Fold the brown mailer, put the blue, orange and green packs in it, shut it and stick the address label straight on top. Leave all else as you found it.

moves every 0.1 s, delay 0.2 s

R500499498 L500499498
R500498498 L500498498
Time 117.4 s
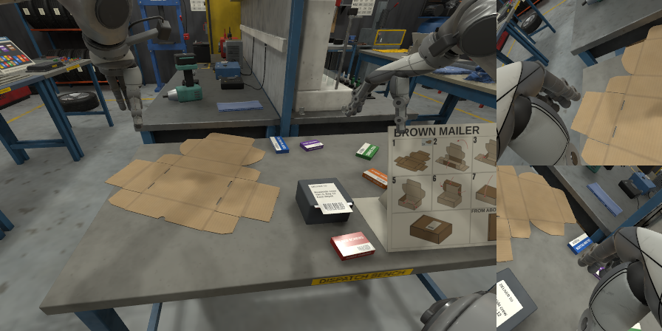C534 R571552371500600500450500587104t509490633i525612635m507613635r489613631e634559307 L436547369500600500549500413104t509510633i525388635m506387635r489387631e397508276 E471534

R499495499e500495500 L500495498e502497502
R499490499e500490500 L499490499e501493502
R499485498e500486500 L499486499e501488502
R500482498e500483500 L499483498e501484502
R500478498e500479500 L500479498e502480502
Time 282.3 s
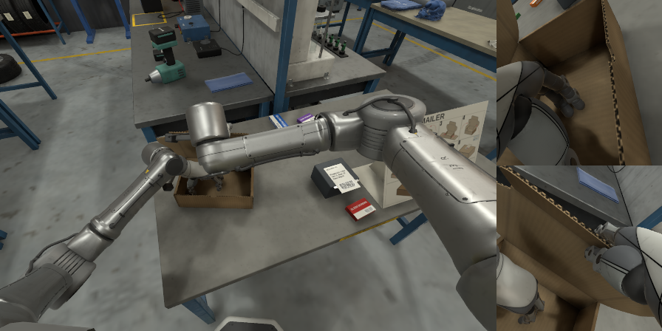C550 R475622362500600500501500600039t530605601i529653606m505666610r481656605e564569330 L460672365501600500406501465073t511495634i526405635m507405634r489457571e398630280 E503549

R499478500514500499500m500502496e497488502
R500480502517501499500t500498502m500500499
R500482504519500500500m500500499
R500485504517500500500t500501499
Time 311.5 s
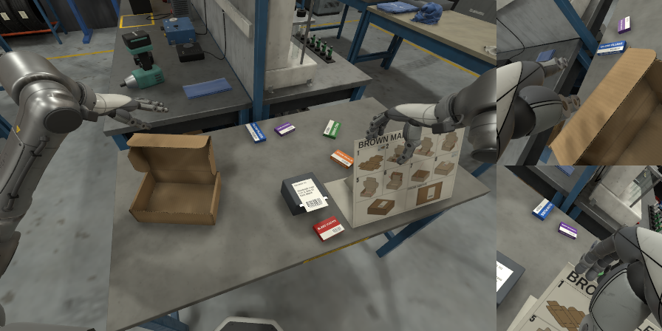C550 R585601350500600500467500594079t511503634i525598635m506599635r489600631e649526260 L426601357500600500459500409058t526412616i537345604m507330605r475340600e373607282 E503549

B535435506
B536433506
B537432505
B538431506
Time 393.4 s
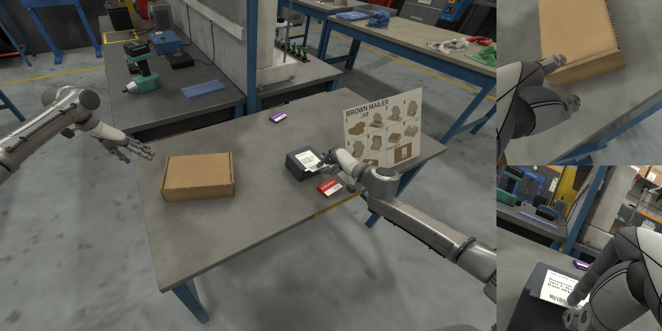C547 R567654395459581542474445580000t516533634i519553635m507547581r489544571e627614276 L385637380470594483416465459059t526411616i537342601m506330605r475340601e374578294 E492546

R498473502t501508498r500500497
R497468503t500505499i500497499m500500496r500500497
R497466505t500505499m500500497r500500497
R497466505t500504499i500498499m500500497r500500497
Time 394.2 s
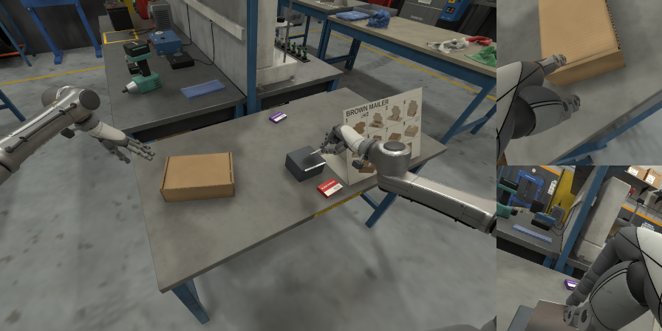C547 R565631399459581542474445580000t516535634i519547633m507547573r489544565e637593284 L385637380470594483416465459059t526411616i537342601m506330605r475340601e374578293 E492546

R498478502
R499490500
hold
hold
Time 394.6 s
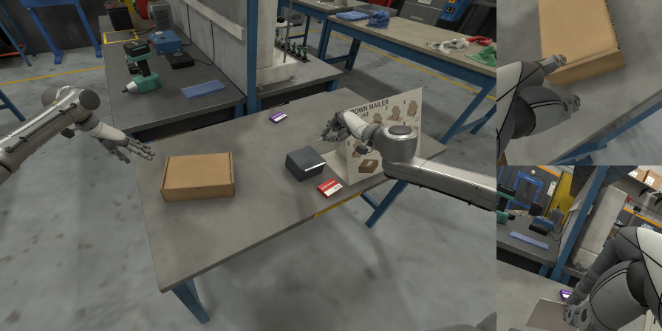C547 R564621400459581542474446580000t516536634i519549634m507548570r489545563e639582288 L385637380470594483416465459059t526411616i537342601m506330605r475340601e374578294 E492546

R479499497501502501500e494499512 L512504500
R457500495502503501500e488497523 L524509501
R445499495502504500500t501505499i501496498e483498530 L530512502
R445499495502504500500t501506498i501494497m500500499r500501499e479503531 L527511502
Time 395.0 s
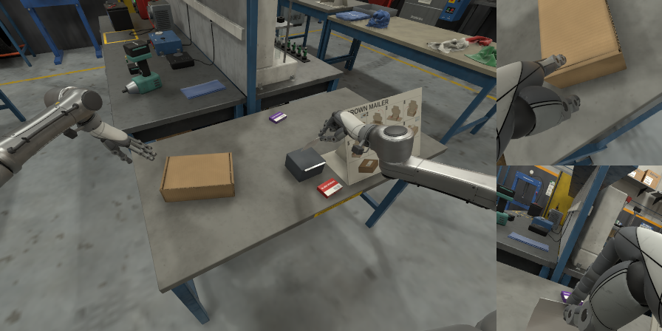C547 R559621400459580543476445580000t516536634i519549634m507548570r489545563e639581289 L388638380470594483416465459059t526411616i537342601m506330605r475340601e374578294 E492546

R446499494502505500500t500508498i501493497m500500498r500501498e476507531 L518507500
R445499493502505501500t500509497i501491496e472511531
R445499493501504500500t501510497i502490496m500501498 L500499498501500500500
R445499494501504500500t501511496i502489495r500500499
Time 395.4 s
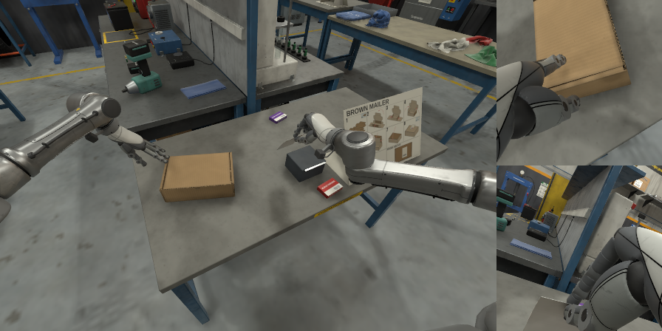C547 R537621398462579548482442579000t516537633i519549633m507548569r489546562e631581300 L397642381469594483416465459059t526411616i537342601m506330605r475340601e378581295 E492546

R446499495502504500500t501510497i502490496e461521529
R446500495502505500500t500508498i500492497e458521528
R446499495502505500500t500507498i499494497e455520526
R446499494502505501500t500503499i498498499e452521523
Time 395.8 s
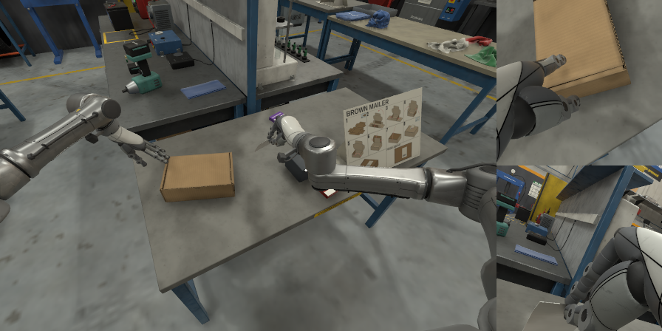C547 R515621397464577552486441579000t516537633i521548633m507549568r489546561e618588311 L397642381469594484416465458059t526411616i537342601m506330605r475340601e378581295 E492546

R447499494502504501500t501505499m500499501r500500501e450520521
R447500494502504500500t501507498e447519519
R447499494502505500500t501506499i500499500e445517516
R447499495502505500500m500500501e442514514
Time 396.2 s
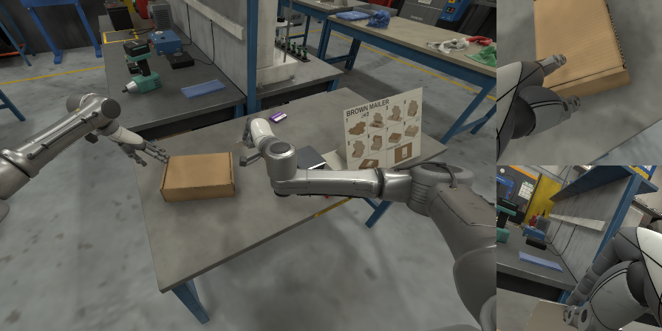C547 R493621395467576556492439579000t516535634i519548633m507548568r489546561e600596321 L397642381469594484416465458059t526411616i537342601m506330605r475340601e378581295 E492546

R447499494502505501500i500497499e441512511
R447499494502504501500m500500501r500500501e441510508
R447500494502504501500t501506498i501494497e440508504
R451502495502505500500t501504499i501497499e442506501
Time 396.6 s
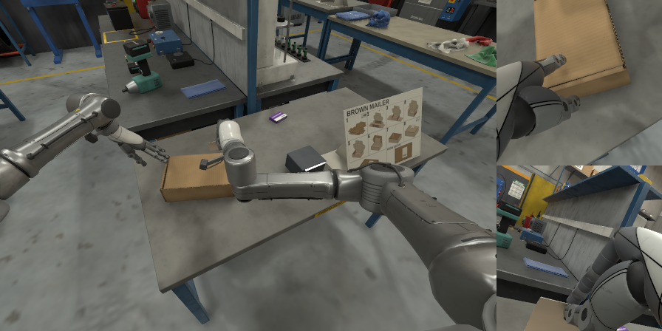C547 R472621393470574560498437577000t516537634i519549634m507548569r489546561e577602326 L397642381469594484416465458059t526411616i537342601m506330605r475340601e378581295 E492546

R462514496502505500500t501505498i501495498e451510495
R476524496502505501500t501506498i501494498m500500499r500500499e464513491
R490520497502504501500t501508498i501492497
Rt501507498i501494497m500501498r500500498 L503498499
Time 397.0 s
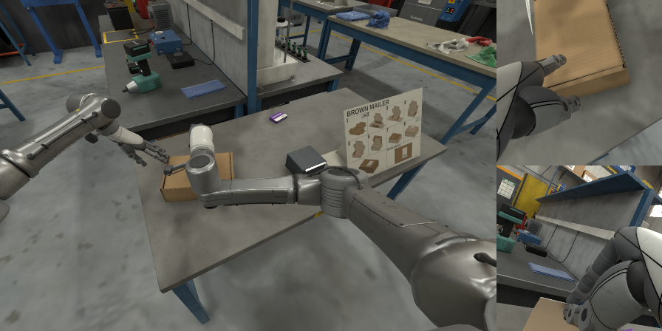C547 R453625391474573564503435576000t516536633i519549634m507548570r489546562e555606326 L397643381470594484416466458059t526411616i537342601m506330605r475340601e378582295 E492546

R502500499500500500500t501504499i500498499m500501500r500500499
Rm500500501r500500501
hold
hold
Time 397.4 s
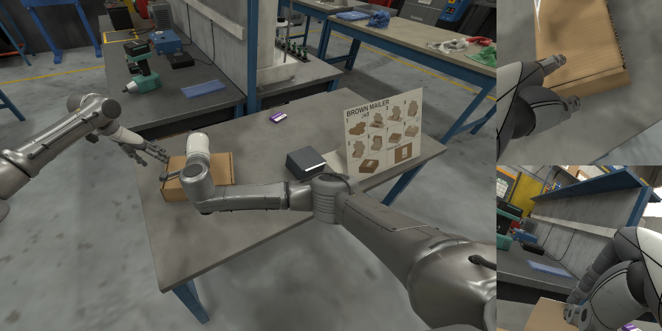C547 R452629391475572565505434575000t516537633i519549633m507549568r489546561e550608324 L397642381469594484416465458059t526411616i537342601m506330605r475340601e378582295 E492546

hold
R502499499
hold
hold
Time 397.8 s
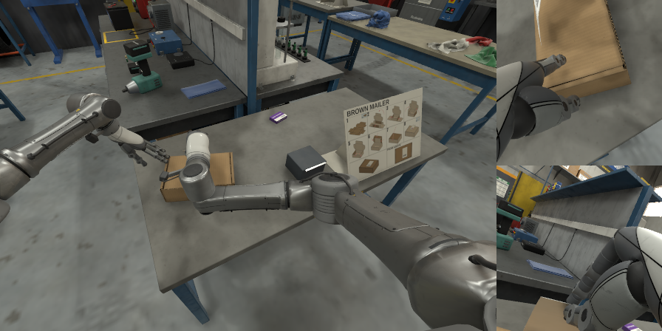C547 R452629391475572565505434575000t516537633i519549634m507548569r489546562e550608324 L397643381470594484416466458059t526411616i537342601m506330605r475340601e378582295 E492546

hold
R501506501
R501513502
R501518500
R502517496
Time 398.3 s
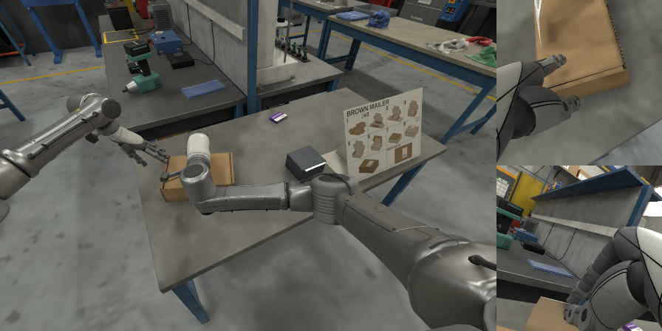C547 R452631392476572565505434575000t516537633i519549634m507548569r489546562e550609324 L397642381469594484416466458059t526411616i537342601m506330605r475340601e378582295 E492546

R503516492
R503513488e501506496
R503513487e500506496
R502514487e500507495 L503499499
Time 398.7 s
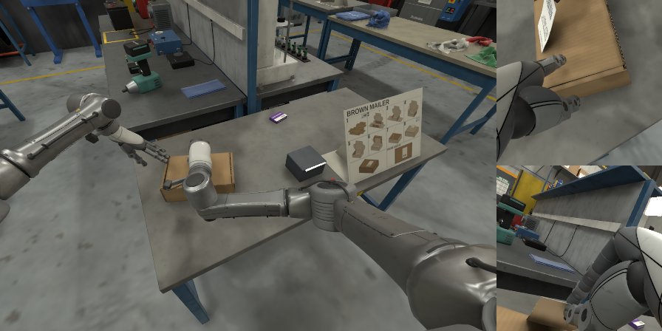C547 R452638390475572565505434575000t516537633i519549634m507548569r489546562e550612321 L397642381469594484416466458059t526411616i537342601m506330605r475340601e378582295 E492546

R502514488e499508493 L516502502
R502514488e499507493 L531505505
R503515489e499507493 L540507506
R503516490e499507494 L541508506
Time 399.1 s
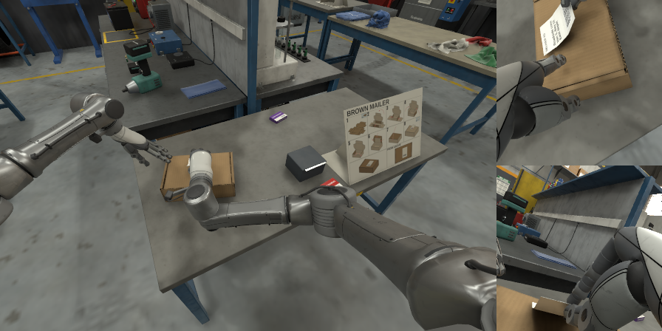C547 R453644385475572565505434575000t516537633i519549634m507548569r489546562e551615319 L401643382470594484416466458059t526411616i537342601m506330605r475340601e379582296 E492546

R502516491 L539508505
R501515491 L537507505
R500509493 L527509503
L516512501
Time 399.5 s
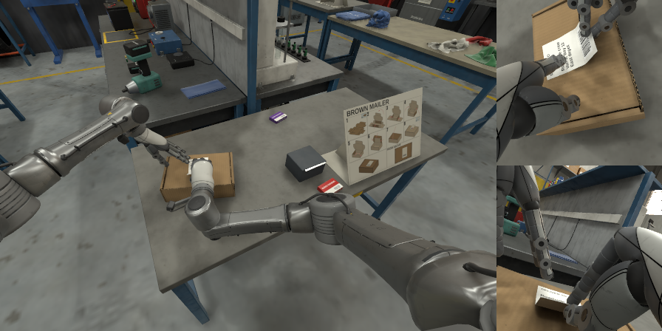C547 R453651381476572565505434575000t516536633i519549634m507548569r489546562e550618316 L417647385469594484416465458059t526411616i537342601m506330605r475340601e386585301 E492546

L506514500
R501499499 L502514499
L501514498
Rt501505499i501496499m500500501 L501515498
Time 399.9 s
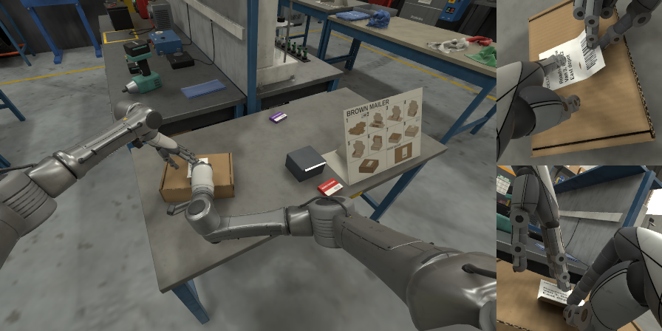C547 R453652380475572565505434575000t516536633i519550634m507548569r489546562e550619315 L422652386469594484416465458059t526411616i537342601m506330605r475340601e391588303 E492546

Rt501506498i501494498m500500501 L501513498m499503504
Rt501507498i502492497m500500499r500500499 L502510498m498505507
Rt501509497i502491496 Lm498506509
Rt501511497i501490496 Lm498507510
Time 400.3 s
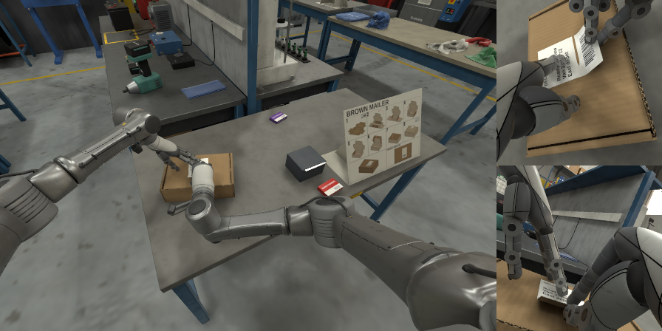C547 R453653381476572565505434575000t516536634i519549634m507548570r489546562e550619316 L422655387473595487415470457061t526411616i537342601m508326599r475340601e391590302 E492546

Rt501509498i500492497 Lm497508511
R501498498t500503499i500498499 Lm497509512
R501496497t500499500i500501500m500500501 Lm497509512
R501495496i500502501 Lm497510512
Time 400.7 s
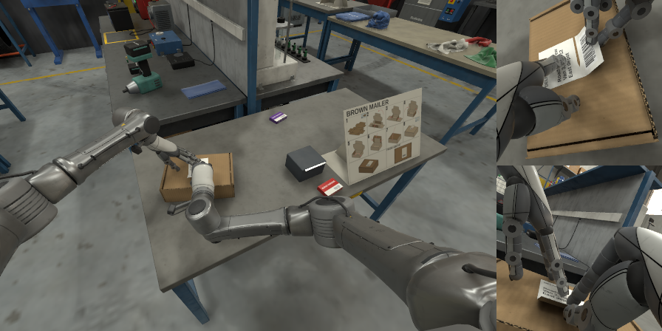C547 R453653381475572565505434575000t516536634i519548633m507548569r489546561e550619316 L423655387474596487414471457061t526411616i537342601m507327601r475340601e391591302 E492546

R501493494t500499499i500503501 Lm497510513
R502493493 Lm496511514
R501493493t499497499i500504501 Lm495511514
R501493493t499494500i499512503m500499503r500499503 Lm493512515
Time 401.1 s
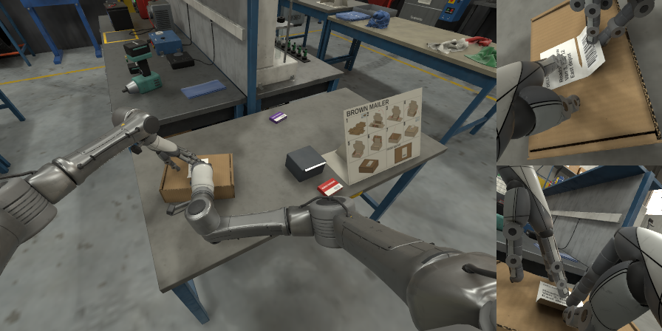C547 R453651380476572565505434575000t516534634i520549634m507548570r489546561e550619315 L423655387475596488414472458060t526411616i537342601m509328601r475340601e391591301 E492546

R500492492t498489500i498515502m500499506r500499506 Lm492513516
R501492492t498486500i497523503m500499508r500499506 Lm491514516
R500493493t497483499i497521500m500500506r500499506 Lm490514517
R500495494t498485498m500500504r500499504 Lm490515517
